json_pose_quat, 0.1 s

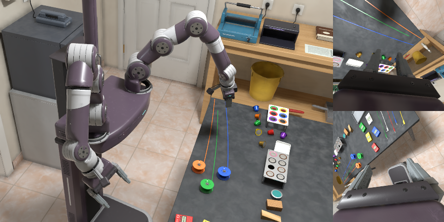R 290 -398 1106, 43 27 -86, -24 -88 -40, 94. L 433 427 1016, 5 37 -93, -57 77 28, 42. Base. Camera 722 -1111 2082, -29 74 -60, 90 42 8
{"right": {"position": [0.290, -0.398, 1.106], "rotation": [0.177, -0.950, 0.165, -0.198], "gripper": 0.094}, "left": {"position": [0.433, 0.427, 1.016], "rotation": [0.082, -0.287, 0.938, 0.174], "gripper": 0.042}, "base": [0.000, 0.000, 0.000]}

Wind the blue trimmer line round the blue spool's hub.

{"left": {"position": [0.436, 0.439, 0.997], "rotation": [0.059, -0.127, 0.968, 0.209], "gripper": 0.040}}
